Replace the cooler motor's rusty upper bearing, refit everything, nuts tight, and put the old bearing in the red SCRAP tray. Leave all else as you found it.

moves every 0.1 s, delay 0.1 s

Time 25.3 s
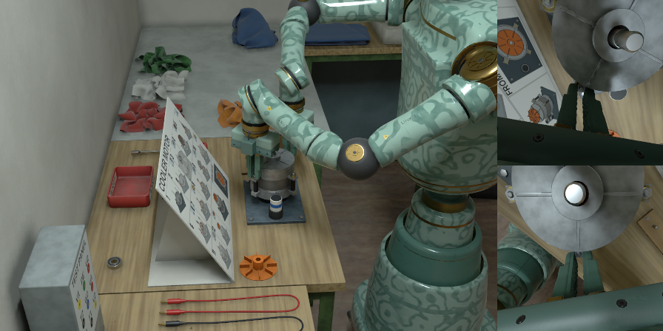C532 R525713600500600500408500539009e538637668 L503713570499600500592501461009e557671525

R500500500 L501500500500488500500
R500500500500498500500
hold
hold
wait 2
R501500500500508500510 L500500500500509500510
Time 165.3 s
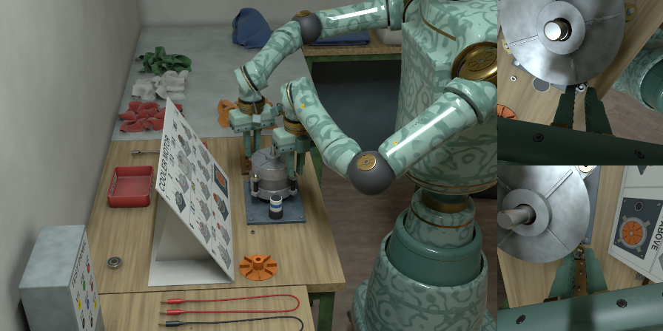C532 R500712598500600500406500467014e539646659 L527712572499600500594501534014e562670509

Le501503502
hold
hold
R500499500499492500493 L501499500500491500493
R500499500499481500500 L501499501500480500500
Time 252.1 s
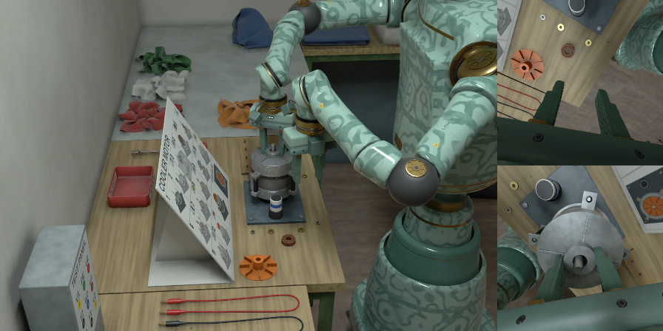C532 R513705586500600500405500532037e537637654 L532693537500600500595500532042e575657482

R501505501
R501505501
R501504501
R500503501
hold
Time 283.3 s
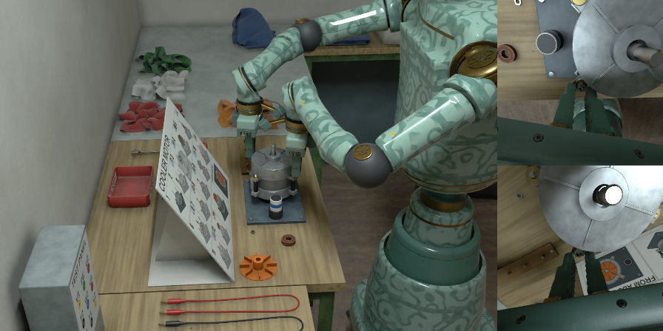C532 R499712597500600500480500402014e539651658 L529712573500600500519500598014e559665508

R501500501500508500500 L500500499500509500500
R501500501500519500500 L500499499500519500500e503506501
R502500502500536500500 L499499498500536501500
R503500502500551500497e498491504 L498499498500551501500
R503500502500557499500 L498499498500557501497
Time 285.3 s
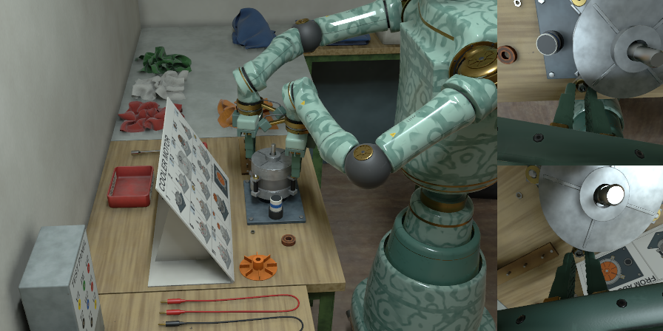C532 R499712597500600500480500402014e539652658 L528712573500600500520500598014e559665507

hold
R501499500500502500493 L500500500500502500493e502504501
R501499500500509500500 L500500500500508500500e503505501
R501499501500518500500 L500500499500518500500
R501499502500535499500e498491502 L499500498500536500500
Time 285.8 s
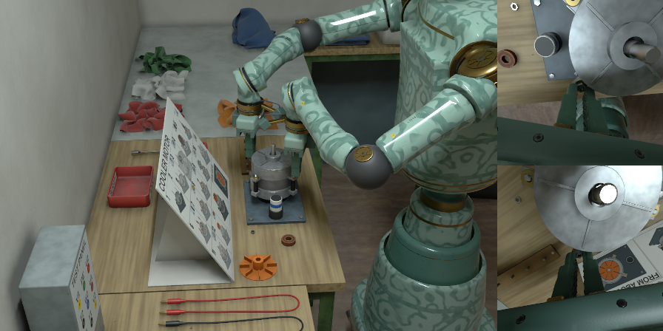C532 R499712597500600500471500404009e539651658 L528712573500600500529500596009e559666508

R502499502500551499497 L499500497499551501497
R503499502501557499500 L498500498499557501500e505512504
R503499502501554499500 L498500499500554501500
R502499501501534500500 L499500499500534501500
R501499500500512500500 L500499500
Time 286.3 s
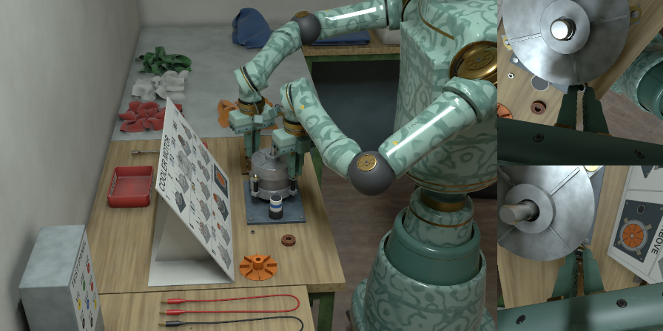C532 R500712598500600500407500464009e538647660 L527713571500600501593500536009e562670509

hold
L501499500500500500500
hold
R500499500500498500505 L501499500500498500505
R500499499500491500500 L501499501500491500500
R500499499500481500500 L501500501500482500500
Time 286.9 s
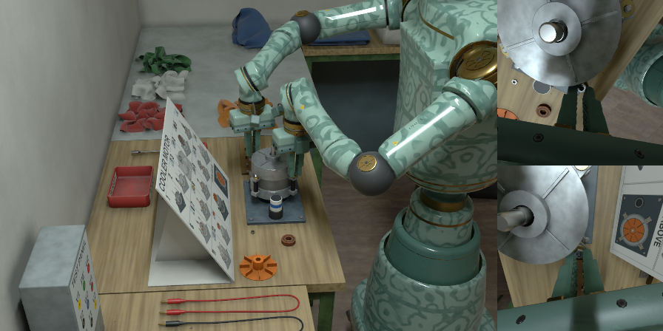C532 R500712599500600500405500468014e538647660 L527713571500600500595500533013e562671509

R499500499500464500500 L502500501500465499500e498496498
R498500499499450501500 L503500501501449499500
R498500498499443501500 L502499502501443500500
R499499498500445501500 L502499503500446500500e495490498
R500499498500467500500 L502499502500466499500
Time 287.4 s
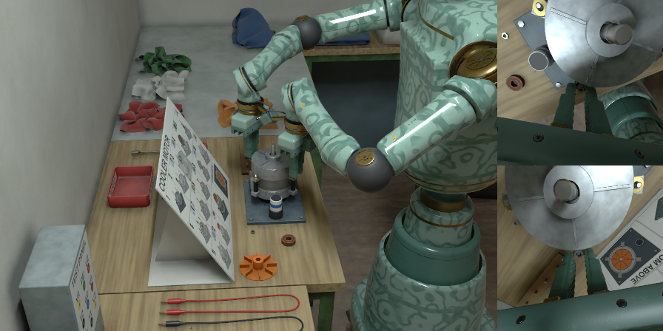C532 R499712598500600500452500412014e539650659 L528713572500600500548500588014e560667508

R500500499500489500500
hold
hold
R501499501500509500493 L500500499500509500493
R501499502500520500500 L500500499500519501500
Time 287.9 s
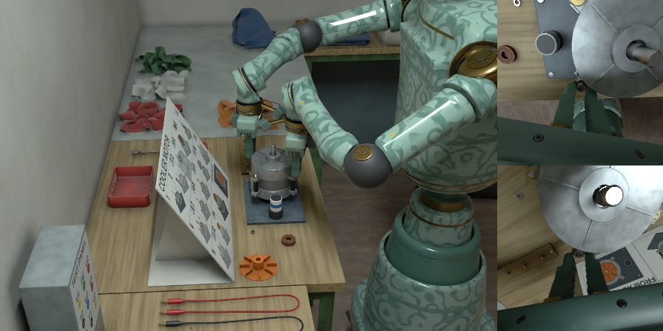C532 R499712597500600500480500402014e539651658 L528712573500600500520500598014e559665508

R501499502500536500500 L499500498500535501500e504508501
R502499503500551500500 L499500497499551500500
R503499502501557500497e497488504 L498500498499557501497e505512504
R503499502501554499500 L498500498500554501500
R502499501500533499500 L499500499500534500500
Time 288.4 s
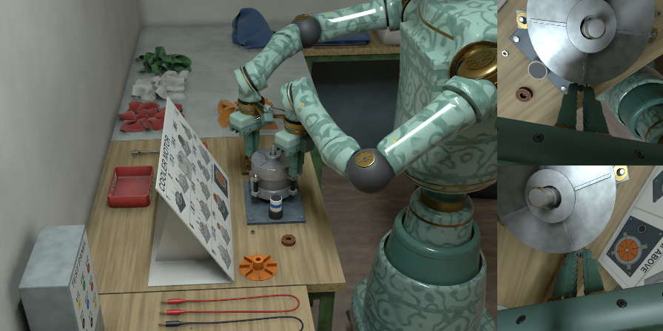C532 R500712598499600500419500442009e538648660 L528712572500600500581500558009e561669509

R501499500500511500500
hold
hold
R500499500500491500505 L501500500500492500505
R499499500500480500500 L502500501500481500500
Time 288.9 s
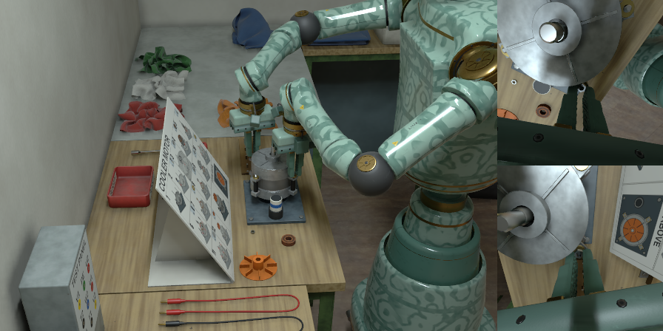C532 R500712598500600500405500468009e538647660 L527713571500600500595500532009e561671509

R499500499500464500500 L502500501500464500500e498495499
R498500498499450500500 L502499502500449500500
R498499498499443501500 L503499502500443500500e495490498
R499499498500446501500 L502500502501446499500
R500499498500466501500 L501500502501466499500
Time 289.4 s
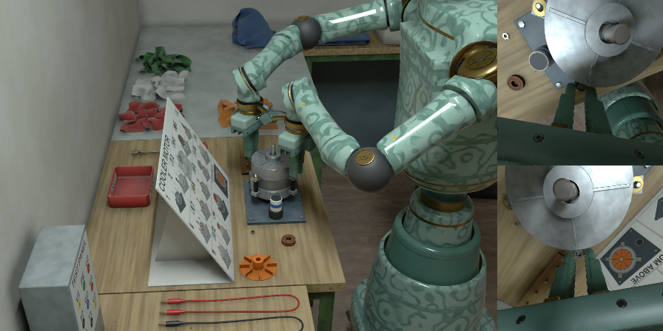C532 R499712598500600500452500412014e538650659 L528713572499600500548501588014e560667508

L501499501500488500500
L501499500
hold
R500500500500500500500
hold
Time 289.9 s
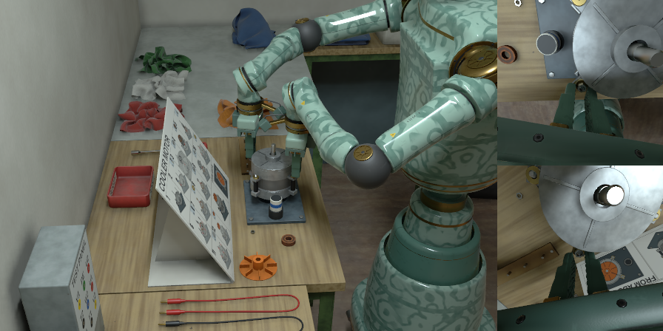C532 R499712597500600500480500402014e539651658 L528713573500600500519500598014e559665508

R501500500500505500493 L501500500500505500493
R501499501500513500500 L501499500500513500500
R501499501500527500500 L499499498500527500500e503506502
R502499502500544500500 L499499498500544500500
R503499502500554499500 L498499498499555501497e505511503
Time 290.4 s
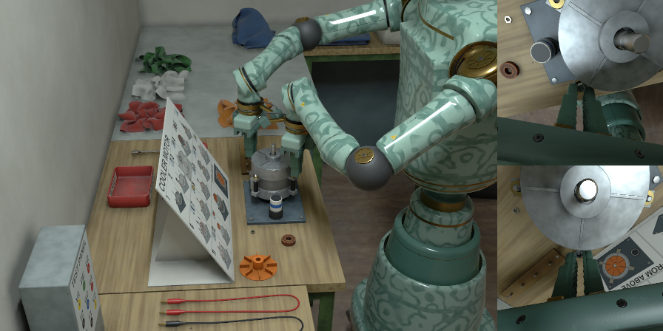C532 R499712598500600500451500413009e539651659 L528713572500600500549499587009e560667508

R503499502500558499497 L498499498499558501500
R503499501501545499500 L498499499500545501500
R502499500501521500500 L499499500500521500500
R501499500500505500500 L500499501500505500500
hold
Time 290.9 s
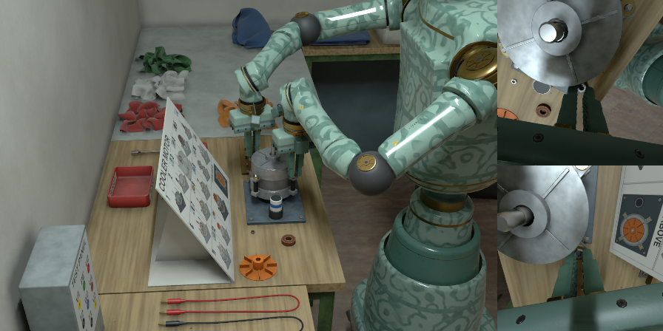C532 R500712599500600501405500468009e538647660 L527713571500600500595500532009e561671509

hold
R500499499500492500505e500498499 L501499501500491500505
R500499499500481500500 L502499501500480500500
R499499499499464500500 L502499501500464500500e499496498
R498500499499449500500 L503500502501449500500
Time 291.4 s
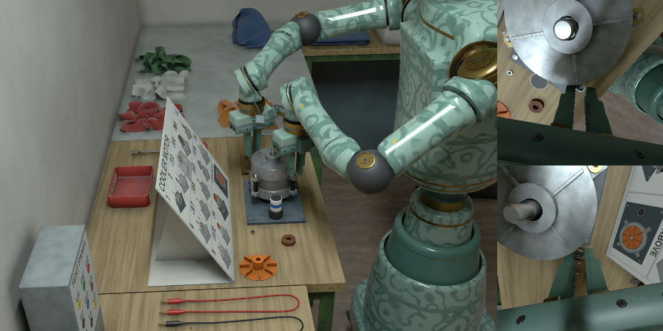C532 R500712598500600500414500449014e538647660 L528713572500600500586500551014e561669509

R498500498500443501500 L503500503501443500500
R499500498500445501500 L502500502500446500500e495490498
R500500498500467500500 L501499501500467500500
R500500499500489500500 L501499501501488500500
R500499500
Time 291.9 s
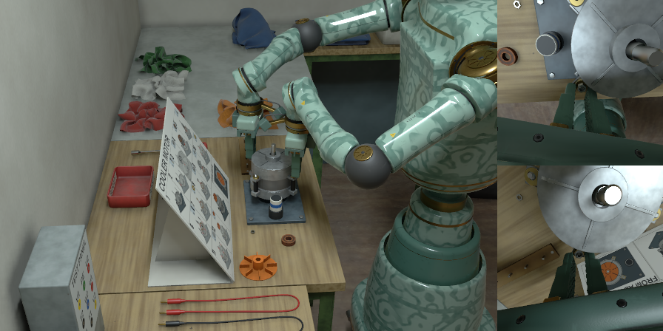C532 R499712597501600500480500402014e539651658 L528713573500600500520500598014e559665508

hold
R500499501500502501493 L501500500500502499493
R500499501500508501500 L500500500500509499500
R501499501500519500500 L500499499499519500500
R501499502500536499500 L499499498499536501500
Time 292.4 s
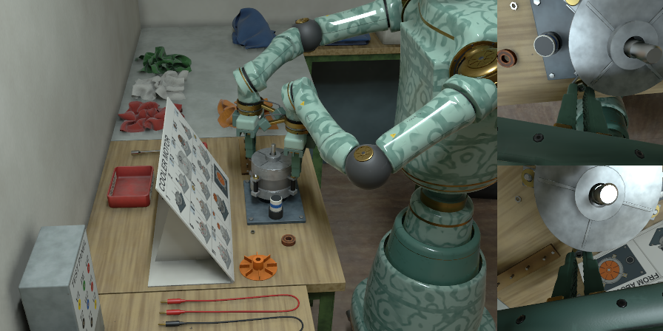C532 R499712597500600500471500404009e539651658 L529713573501600500529500596009e559666508

R502499502500551499497 L498499498500551501497e505512502
R503499502500556500500e497489504 L498499498500557501500
R503499502500554500500 L498499499500554501500
R502499501500534499500 L499499500500534500500
hold
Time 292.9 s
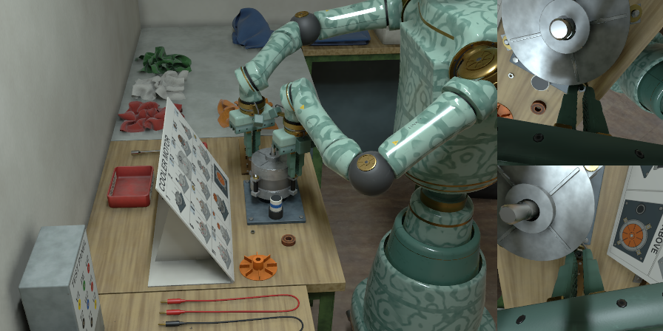C532 R500712599500600500407499464009e538647660 L527713571500600500594500535009e562670509

R500499500500501500500
hold
R500499500500498500505 L501499501500498500505
R500499500500491500500 L501499501500492500500
R500500499500481501500 L502499501500482500500
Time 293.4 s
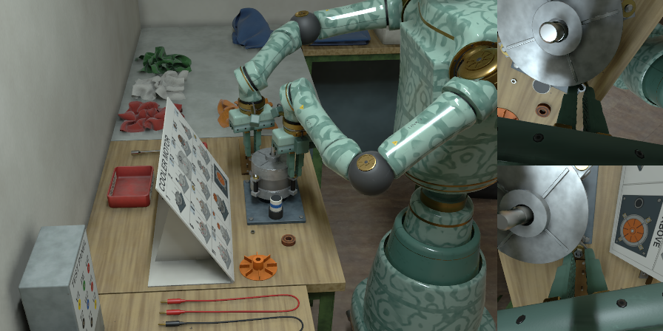C532 R500712599500600500406500466014e538647660 L527713572500600500594500534014e561670509

R499500499500465501500 L502500501500464500500e498496498
R498499498500449501500 L502500502501449500500
R498500498500443501500 L502500502501443500500
R499500498500446500500 L502499502500446499500e496491498
R500499498500467500500 L502499501500467499500
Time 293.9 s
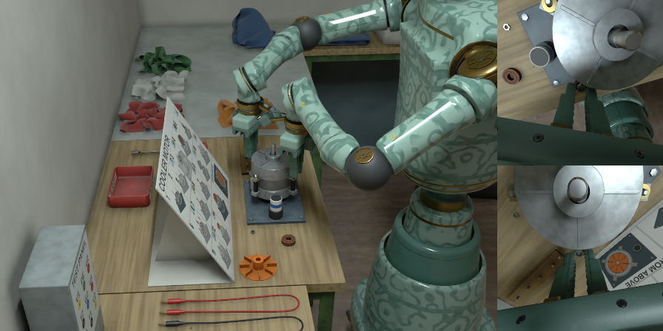C532 R499712598500600500461500408014e539650659 L528713572500600500539500592014e560666508

R500499499500488501500 L501500501500489500500
L501500500500498500500
hold
L500499500
R501500500500502500493 L500499500500502500493
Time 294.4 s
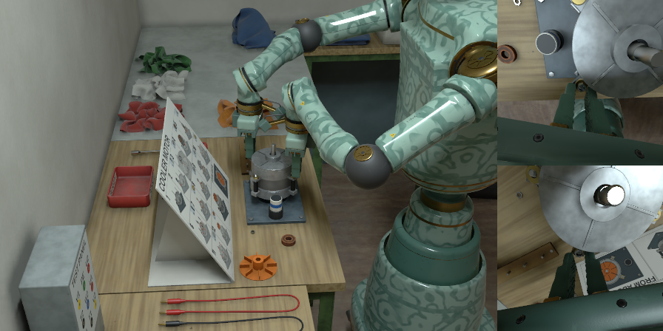C532 R499712597500600500481500402014e539651658 L529713573500600500520500598014e559665508

R501500501500509500500 L500499500500509500500
R501499501500519499500 L500499499500519501500
R502499502500536499500 L499499498500535501500
R502499502500551500500 L499499498500550501497e505510502
R503499502500556500497 L498499498499557501500
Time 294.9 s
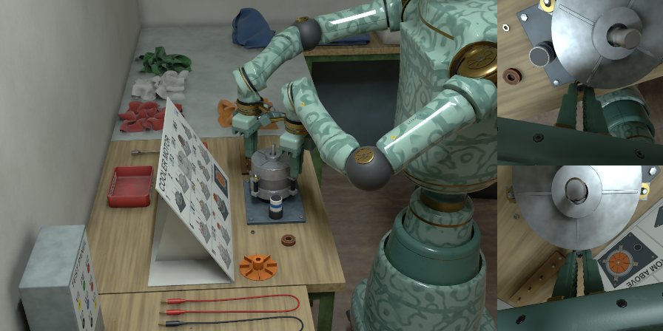C532 R500712598500600500442500419009e539650659 L528713572500600500558500582009e560667508

R503499502500554499500e498489503 L498499499499555501500e504511505
R502499501500534499500 L499499500500533500500
R501499500 L500499500500512500500
hold
hold
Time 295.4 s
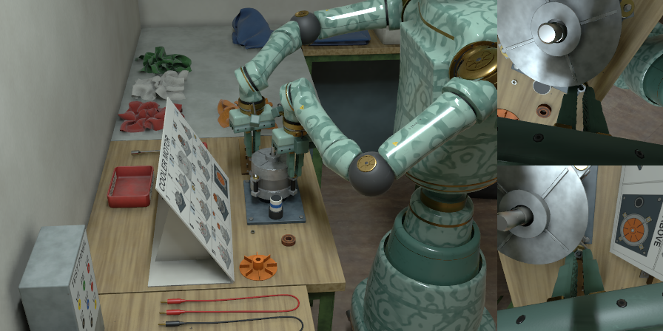C532 R500712599500600500405500469009e538647660 L527713571500600500595500531009e562671510

R500499499500491500505 L501499501500491500505
R499499499500480500500 L502499501500480500500
R499500499500464501500 L502499501500464500500
R498500499500450501500 L502500502501449500500e497492497
R498500498500443501500 L503500502501443500500
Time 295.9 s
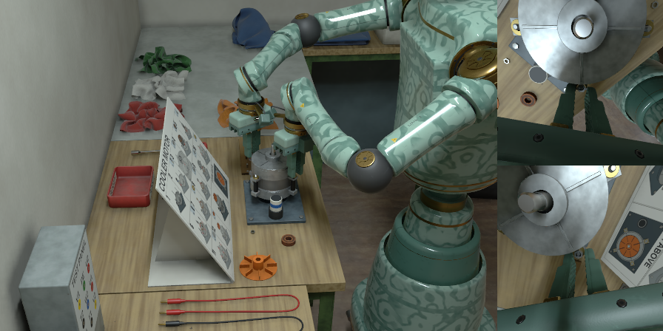C532 R500712598500600500426500433014e538648660 L528712572500600500574500567014e561668509

R499499498499445501500 L502499502500446499500
R500499498499467500500 L501499501500467499500e497496500
R500499500500489500500 L501500501
L501500500500498500500
hold
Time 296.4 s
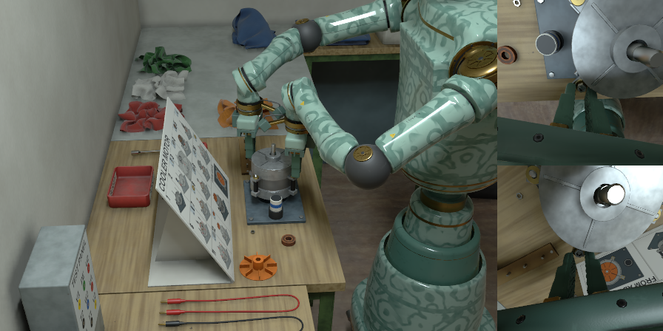C532 R499712597500600500480500402014e539652658 L528713573500600500520500598014e559666508

hold
R500500500500509500493 L500500500500509500493
R501500501500520500500 L500500500501520500500
R502500502500536500500 L500499498500536501500
R503500502501550499500 L499499498500551501500e505510502
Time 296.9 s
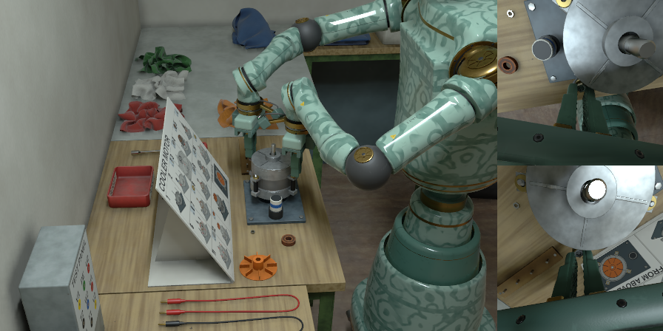C532 R499712598500600500459500409009e539651659 L528713572500600500541500591009e559666508

R503500502501556499500 L498499498500557500497
R503500501500554500497e498489503 L498499499500554501500
R502500500500534500500 L499499500500533501500
L500499501500511500500
L501499501500502500500
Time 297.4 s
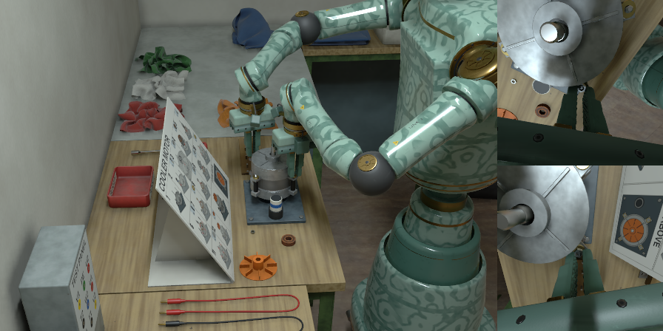C532 R500712599500600500405500469009e538647660 L527713571500600500595500532009e562671509

hold
R500500499500498500505 L501499501500498500505
R500500499500491500500 L501499501500491500500
R500500499499481500500 L502499501500481500500e499499499
R499499499499465500500 L502500501500464500500
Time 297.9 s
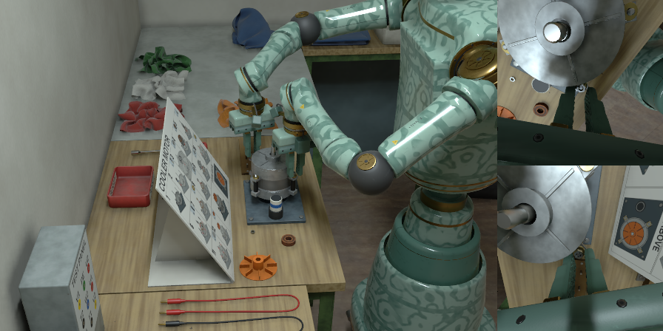C532 R500712598500600500409500459014e538647660 L527713572500600500592500540014e561670509

R498499499500449501500 L503500502501449499500
R498500498500443501500 L502499502501443499500e496490497
R499500497499446501500 L502499502500446500500
R500499498499466501500 L502500502500466500500
hold
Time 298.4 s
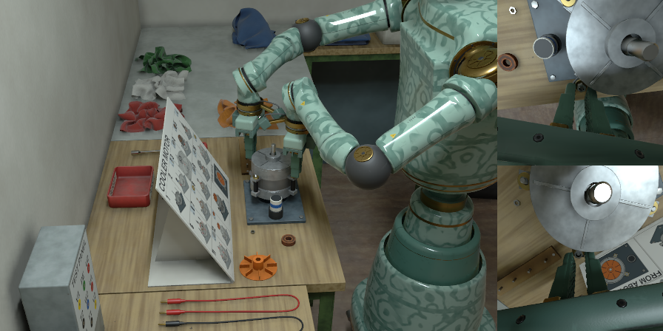C532 R499713597500600500476500403014e539651658 L528713573500600500524500597014e559666508

R500499500500499500500
hold
hold
R501500501500508500493 L500499499500508500493
R501500501501519500500 L500499499500519500500
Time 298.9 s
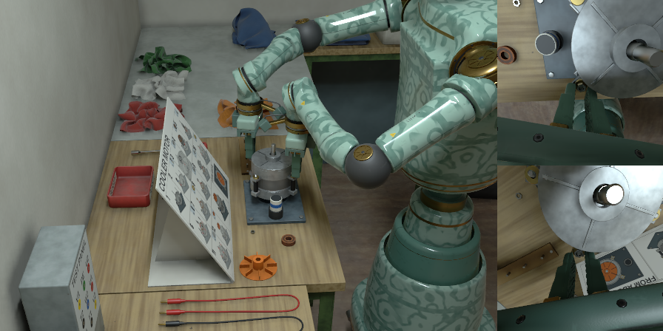C532 R499712597500600500478500402011e539652658 L528713573500600500522500598012e559665508

R502500502501536500500 L499499498500536500500e503508502
R502500502500551499500 L499499498500551501500
R503500502500557499497 L498499498500557501497e505512504
R503500502501554500500 L498499499499554501500
R502500501501534500500e498491500 L499499500499533501500
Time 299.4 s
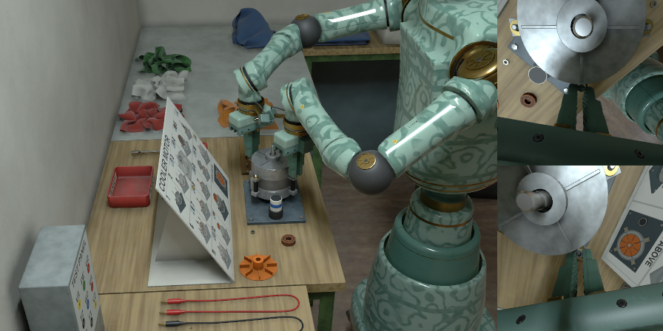C532 R500712598500600500413500450009e538649660 L528713572500600500587499550009e561670509

R501500500 L500499501500512500500
hold
hold
R500500499499491500505 L501499501500491500505
R499500499499480500500 L502499501500480500500
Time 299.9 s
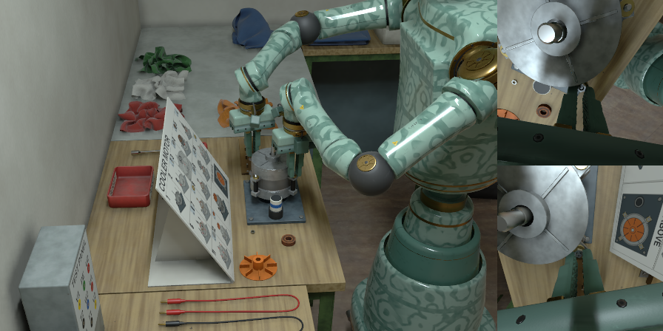C532 R500712599500600500406500467009e538647660 L527713571500600500594500533009e562671509

R499500499500464500500 L502499502501464500500e498495498
R498499498500449501500 L502500502501449500500
R498499498499443501500 L503500502500443499500
R499500498499446500500 L503499502500446499500e496491498
R500500498500467500500 L501499501501466500500
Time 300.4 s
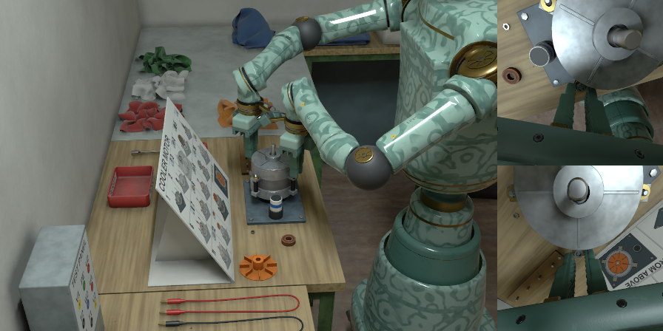C532 R499712598500600500461500408014e539650659 L528713572500600500539500592014e559666508

R500499499500488501500
hold
hold
R501500501500509500493 L501500500499508500493
R501500501500520500500 L500500500499519500500
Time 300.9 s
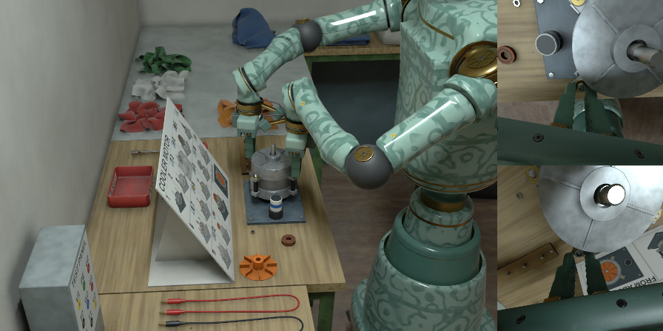C532 R499712597500600500478500402012e539652658 L528713573500600500522500598013e559666508

R502500502501536499500 L499500499500536500500
R503500502501551499500 L499500498500551500500e505511502
R503500502500557500497 L498500498500558501497
R503500501500554500500 L498500499500554501500
R503500501500534499500 L499500500500534501500e503507504
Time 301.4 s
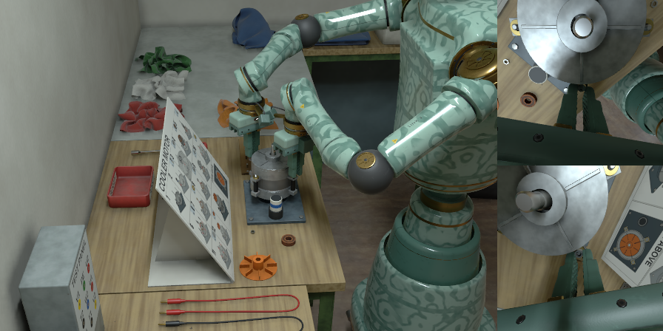C532 R500712598499600500413499450009e538649660 L528713572500600500587500550009e561669509

L500500501500512500500
hold
hold
R500500499500491500505 L501500501500492500505
R500499499500480500500 L502500501500480500500
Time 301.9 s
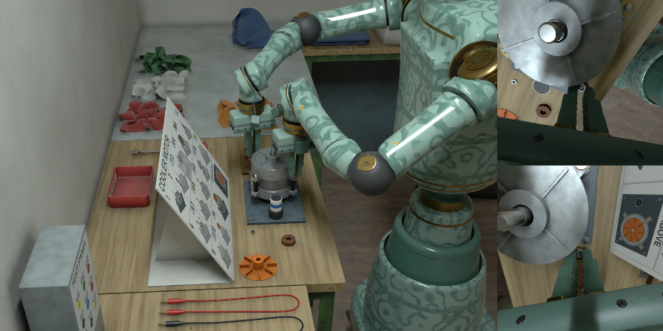C532 R500713599500600500406500467010e538648660 L527713571500600500594500533010e562671509

R498499499500464500500e500502497 L502499502500464500500e497495498
R498500499500450500500 L502499502501449500500
R498500498499443501500 L502499502501443500500
R499499498499446501500 L502499502500446499500e496490498
R500499498500467501500 L502500502500467499500
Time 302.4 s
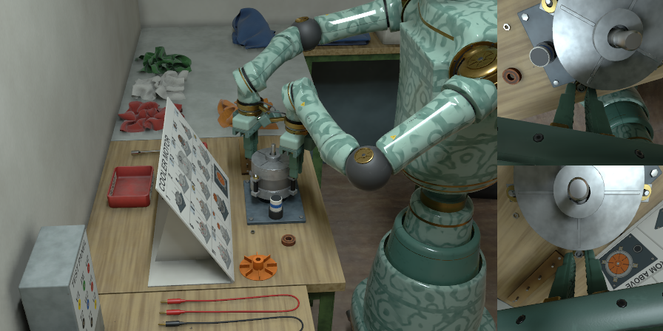C532 R499713598500600500461500408014e539651659 L528713572500600500539500592014e560666508

L501500501500489500500
R500500500500498500500
hold
hold
R501499500500509500493 L501499500500508500493
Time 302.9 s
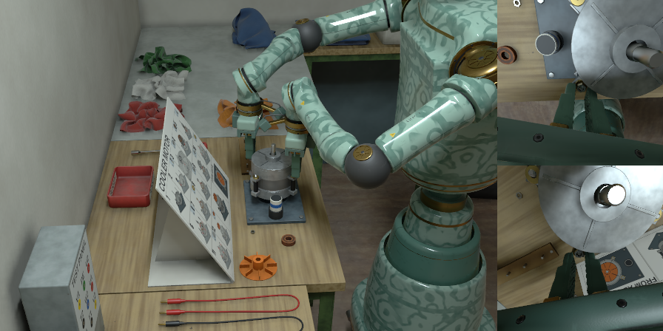C532 R499713597500600500480500402014e539652658 L528713573500600500520500598014e559665508

R501499501500520500500 L501499499500519500500
R501499502500536500500 L500500498500536500500
R502499503500551500500 L499500498500551500500e505511502
R503499502501557499500 L498500498500557501497
R503500501501554499500 L498499499500554501500e505511504
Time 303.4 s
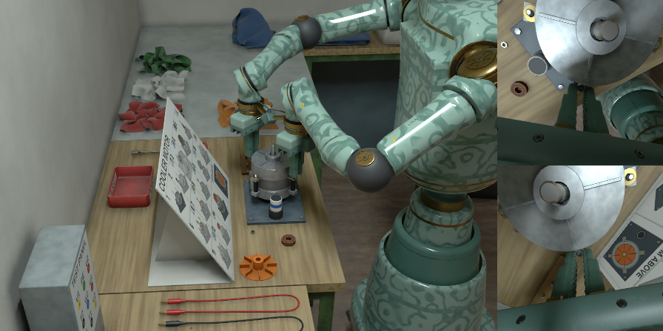C532 R500712598499600500425499433011e538650660 L528713572500600500574500567009e560668508

R502500500500533500500 L499499500500533500500
R501500500500511500496 L500499501500511500500
R501500500500502500504
L501499501500500500500
hold
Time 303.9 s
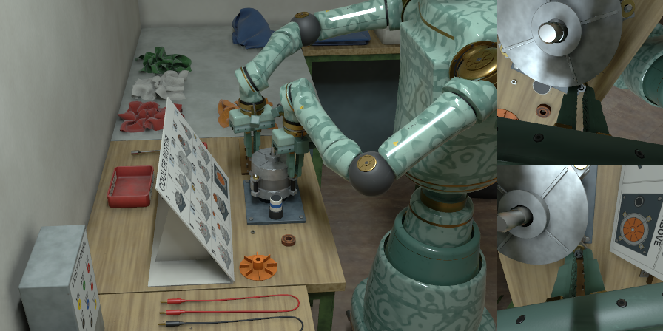C532 R500712599500600500405500469010e538648660 L527713571500600500595500532009e562671509

hold
R500500499500491500510 L501499501500491500505
R499500499499480500503 L502499501500480500500
R498499499499464500500 L502500501500464500500
R498499499500449501500e501504497 L503500502501449500500e497493497
R499499498500443501500 L503500502501443499500
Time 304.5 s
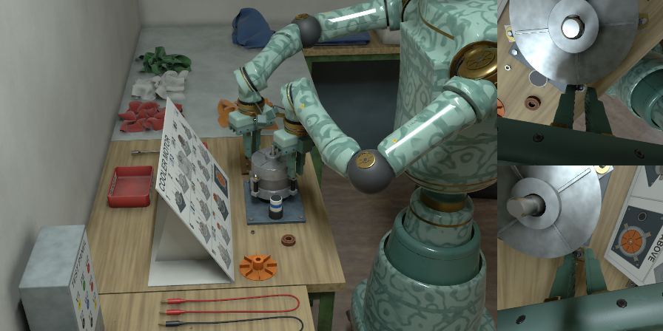C532 R500712598500600500419500441013e538649660 L528713572500600500581500559014e561668509

R499499498500446501500 L502499502501446499500
R500500498500466500500 L501499502500466500500
R500500499500488500500
hold
hold
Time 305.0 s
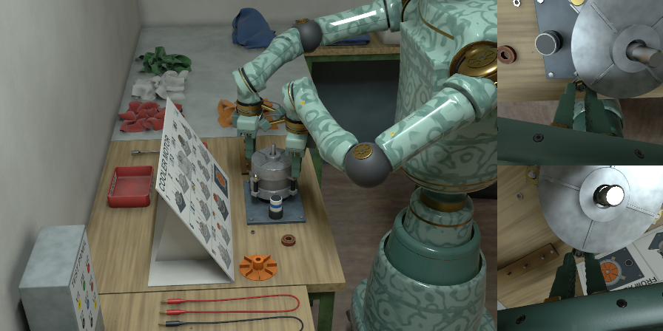C532 R499712597500600500480500402013e539651658 L528713573500600500520500598014e559664508

R501499501500509500494 L500500499500508500493e502505500
R501500501500520500500 L500500498500519500500
R501500502500536500500 L500500498500536500500
R502500503500551500500 L499500498500551500500e505511503
R503500502500557499500 L498500498499557501497
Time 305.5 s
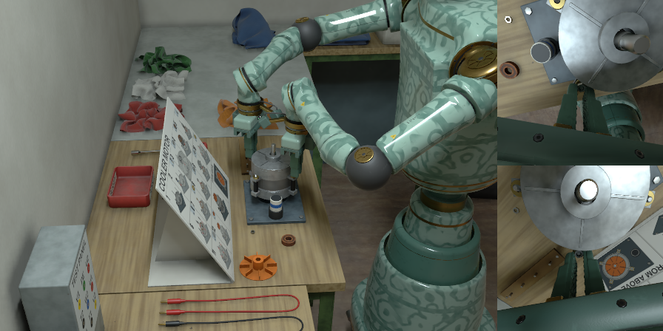C532 R500712598500600500451500413011e539651659 L528713572500600500549500587009e560666508

R503500502500554499496 L498500499499554501500
R502500501501534500504 L499500499500534500500e503507503
L500500500500512500500
R501500500500502500500
hold
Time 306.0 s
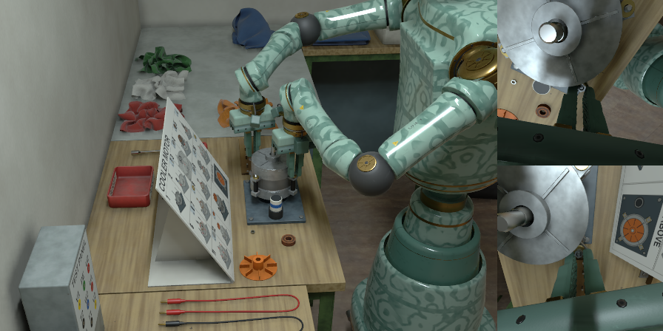C532 R500712598500600500405500468010e538648660 L527713571500600500595500531009e562671509

hold
hold
R500500500500491499510 L501500501500491500505
R499500499500480500504 L502500501500480500500
R499500499500464500500 L503500501500464500500
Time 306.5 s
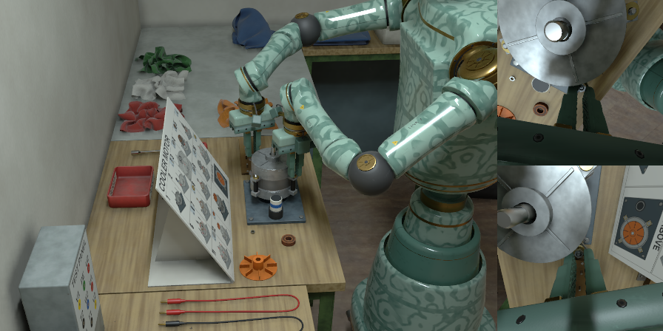C532 R500712598500600500408500460021e538648660 L527713571500600500591500541009e561670509

R498499499500449501500e501504497 L503500502501450499500e497493497
R498499498499443501500 L503500503501444499500
R499499497499446501500 L502499502500446500500
R500500498500467500500 L501499501500466500500
R500500500500489500500
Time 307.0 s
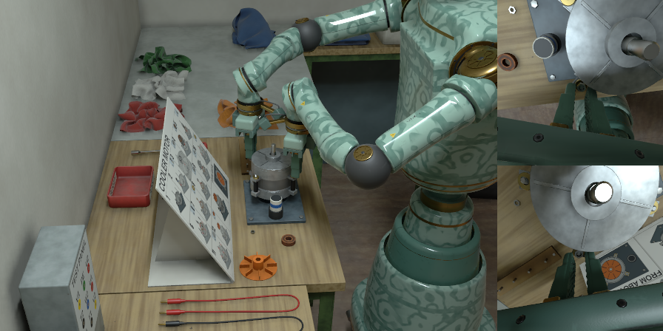C532 R499713597500600500476500403014e539651659 L529713573500600500524500597014e559665508

hold
L500500500500500500500
R500499500500502500493 L500500500500501500493
R501499500500508500500 L501499500500509500500e502505502
R501499501501518500500 L500499499500519500500
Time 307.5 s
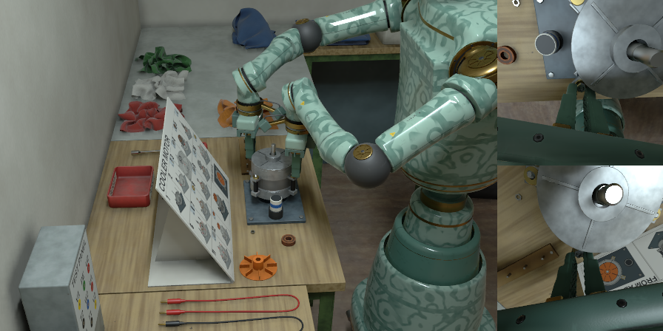C532 R499713597500600500477500403011e539652658 L528713573500600500522500598010e559665508

R502499502501536500500 L500499498500535500500
R502499502500551500496 L499499498500550501497e504509502
R503499502500557500504 L498499498499557501497
R503499501500554499500 L498499499499555501500e504510505
R502499501500533499500 L499499500500534500500
